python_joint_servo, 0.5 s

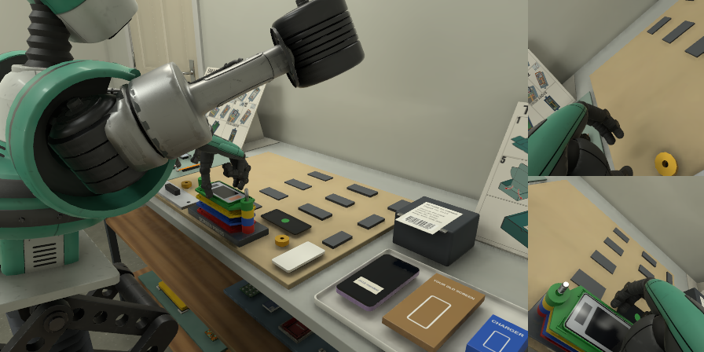R joints 127 30 -110 142 64 -83 115, 354 -29 102, -1 -2 -100, 100 0 -1, 61, tips 15 9 125, 24 84 125, 6 85 126, -10 40 62, -21 39 57. L joints 75 92 -73 142 52 -61 60, 420 263 75, 1 -1 -100, -100 2 -1, 36, tips 15 -21 124, 24 -72 125, 7 -72 125, -10 -40 66, -21 -39 60. Torso joints 193. Base. Camera -77 -699 437, 59 72 -37, 77 -64 -3
right.servo_j([2.208, 0.523, -1.925, 2.474, 1.125, -1.449, 2.003])
right.gripper.move(0.061)
right.move_thumb(0.015, 0.009, 0.125)
right.move_index(0.024, 0.084, 0.125)
right.move_middle(0.006, 0.085, 0.126)
right.move_ring(-0.010, 0.040, 0.062)
right.move_little(-0.021, 0.039, 0.057)
left.servo_j([1.315, 1.605, -1.278, 2.480, 0.905, -1.068, 1.039])
left.gripper.move(0.036)
left.move_thumb(0.015, -0.021, 0.124)
left.move_index(0.024, -0.072, 0.125)
left.move_middle(0.007, -0.072, 0.125)
left.move_ring(-0.010, -0.040, 0.066)
left.move_little(-0.021, -0.039, 0.060)
torso.move(0.193)
base.move(0.000, 0.000, 0.000)

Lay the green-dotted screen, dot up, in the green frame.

right.servo_j([2.231, 0.599, -1.923, 2.467, 1.142, -1.426, 1.919])
right.gripper.move(0.074)
right.move_thumb(0.015, 0.003, 0.125)
right.move_index(0.024, 0.091, 0.125)
right.move_middle(0.006, 0.091, 0.126)
right.move_ring(-0.010, 0.040, 0.066)
right.move_little(-0.021, 0.039, 0.059)
left.servo_j([1.315, 1.604, -1.278, 2.480, 0.904, -1.070, 1.040])
left.move_middle(0.006, -0.072, 0.125)
left.move_little(-0.020, -0.038, 0.059)
